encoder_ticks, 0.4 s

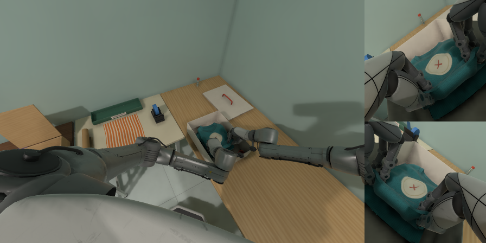R joints 59 44 -107 80 36 4 43, 626 -131 63, -2 16 -99, 55 83 13, 1, tips 16 39 135, 27 55 136, 7 57 137, -11 52 131. L joints 37 8 -84 82 -4 -96 123, 539 -42 63, 16 -2 -99, -83 -54 -12, 1, tips 16 -38 136, 26 -55 136, 9 -57 138, -11 -52 132. Torso joints 903. Base. Head 18 52. Camera 128 22 814, 58 19 -79, 31 -95 0
2717,2543,826,2963,2461,2093,2536,1,16,39,135,27,55,136,7,57,137,-11,52,131,2471,2141,1095,2984,2007,959,3446,1,16,-38,136,26,-55,136,9,-57,138,-11,-52,132,903,0,0,2048,2252,2639

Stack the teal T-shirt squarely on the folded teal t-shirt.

2756,2532,758,2959,2475,2105,2553,0,21,74,120,20,35,127,6,46,131,-11,52,132,2459,2127,1109,2978,2023,958,3451,0,21,-75,119,20,-34,126,6,-43,130,-11,-52,132,903,0,0,2048,2252,2639
